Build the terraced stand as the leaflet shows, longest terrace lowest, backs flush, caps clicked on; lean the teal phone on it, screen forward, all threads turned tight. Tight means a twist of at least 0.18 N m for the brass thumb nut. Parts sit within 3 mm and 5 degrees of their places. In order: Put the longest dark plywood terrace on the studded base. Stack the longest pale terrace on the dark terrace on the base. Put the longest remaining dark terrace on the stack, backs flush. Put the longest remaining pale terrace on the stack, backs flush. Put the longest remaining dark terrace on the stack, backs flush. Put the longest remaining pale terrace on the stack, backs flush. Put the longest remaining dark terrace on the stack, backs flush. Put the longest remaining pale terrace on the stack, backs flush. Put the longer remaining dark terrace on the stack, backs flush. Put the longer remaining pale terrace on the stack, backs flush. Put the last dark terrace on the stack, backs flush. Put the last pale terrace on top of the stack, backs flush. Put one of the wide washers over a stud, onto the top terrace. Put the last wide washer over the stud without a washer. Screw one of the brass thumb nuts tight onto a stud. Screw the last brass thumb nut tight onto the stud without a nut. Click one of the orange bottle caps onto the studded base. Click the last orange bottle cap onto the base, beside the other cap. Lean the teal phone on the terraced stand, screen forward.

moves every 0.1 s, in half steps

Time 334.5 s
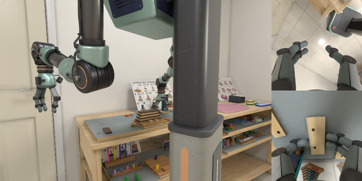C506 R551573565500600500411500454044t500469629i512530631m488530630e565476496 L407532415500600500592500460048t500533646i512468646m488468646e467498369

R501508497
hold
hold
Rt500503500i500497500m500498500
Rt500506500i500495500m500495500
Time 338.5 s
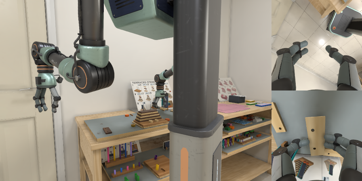C506 R548564557500600501421501438034t500474630i512525630m488525630e580474490 L407532415500600500592500460048t500533646i512468646m488468646e467498369

R455446417497434499500
R454446411498430501500
R455448412498432501500
R455448412498432501500
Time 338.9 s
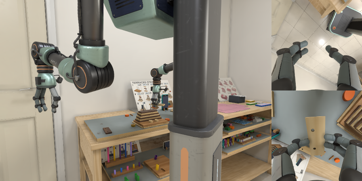C506 R538553539500600501459501409034t500474630i512525630m488525630e593468487 L407532415500600499592500460048t500533646i512468646m488468646e467498369

R455448412498430501500
R455448412498430501500
R455448412500432500500
R453450414500432500500
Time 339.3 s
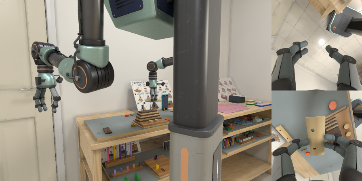C506 R529543521500600501509501400034t500474630i512525630m488525630e598464486 L407532415500600499592500460048t500533646i512468646m488468646e467498369

R455460412497438499500
R456476419497454499500t500516492m500488496
R465494435500472500500
R481516460500488500500
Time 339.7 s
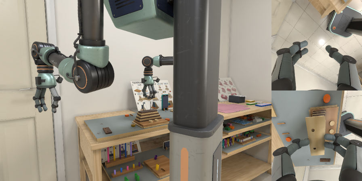C506 R520538504500600500543500410034t500474630i512525630m488525631e594475476 L407532415500600499592500460048t500533646i512468646m488468646e467498369

R493522483
R498514494
hold
hold
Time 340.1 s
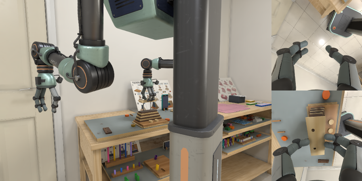C506 R519541502500600500544500410034t500474630i512525631m488525631e592480471 L407532415500600500592500460048t500533646i512468646m488468646e467498369

hold
R501498497497500499500
R500500500492498495500
R500502500492498495500
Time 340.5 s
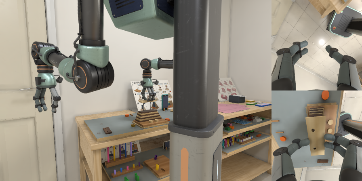C506 R519541503502600497545496411034t500474630i512525631m488525631e590480471 L407532415500600500592500460048t500533646i512468646m488468646e467498369

R499504498
R501506497
R501508497500500500500
R502508496
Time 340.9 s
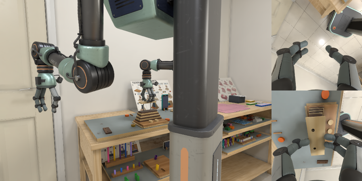C506 R518543502502600495545495411034t500474630i512525631m488525631e589482470 L407532415500600500592500460048t500533646i512468646m488468646e467498369

R501508497
R502508499
R502508499
R501508497
